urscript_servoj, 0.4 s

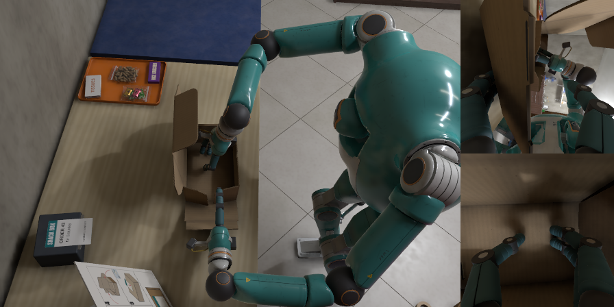R joints 79 34 -65 96 -131 90 -16, 533 -54 22, 35 -7 -93, -1 -100 7, 40, tips 0 -29 145, 12 28 147, -12 29 146. L joints 41 34 -3 73 -67 88 -83, 506 154 88, -2 -99 -17, -2 -17 99, 110, tips 0 58 146, 12 -70 146, -12 -69 145. Torso joints 451. Base. Camera 552 753 1171, -7 -58 -81, -100 5 4
servoj([1.3778, 0.5974, -1.1383, 1.6674, -2.2819, 1.5666, -0.2718]) # right
rq_move(175) # right
set_thumb([0.000, -0.029, 0.145]) # right
set_index([0.012, 0.028, 0.147]) # right
set_middle([-0.012, 0.029, 0.146]) # right
servoj([0.7187, 0.5950, -0.0539, 1.2659, -1.1628, 1.5303, -1.4550]) # left
rq_move(32) # left
set_thumb([0.000, 0.058, 0.146]) # left
set_index([0.012, -0.070, 0.146]) # left
set_middle([-0.012, -0.069, 0.145]) # left
set_torso([0.451])
set_base([0.000, 0.000, 0.0000])

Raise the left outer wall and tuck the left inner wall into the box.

servoj([1.3585, 0.5997, -1.1510, 1.6544, -2.2946, 1.5389, -0.2812]) # right
rq_move(153) # right
set_thumb([0.000, -0.035, 0.147]) # right
set_middle([-0.012, 0.038, 0.149]) # right
servoj([0.7258, 0.5709, -0.0371, 1.4083, -1.1964, 1.4735, -1.3586]) # left
rq_move(50) # left
set_thumb([0.000, 0.051, 0.146]) # left
set_middle([-0.012, -0.068, 0.146]) # left
